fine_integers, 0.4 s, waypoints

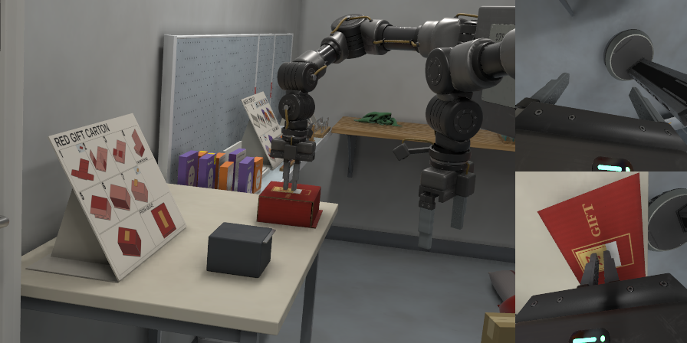R 452 -463 82, 0 0 -100, -89 45 0, 11. L 378 247 165, -8 -10 -99, -79 -60 12, 110. Base. Camera 1009 1431 506, -23 -95 -20, -97 22 7
45170,-46349,8248,-16484,26728,-34,1089,37818,24750,16533,27010,-13375,-327,10975,0,0,0

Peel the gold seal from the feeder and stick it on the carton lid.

45473,-47930,13861,-16500,26742,-47,1120,37892,24722,16538,27010,-13376,-339,10975,-2,0,-1
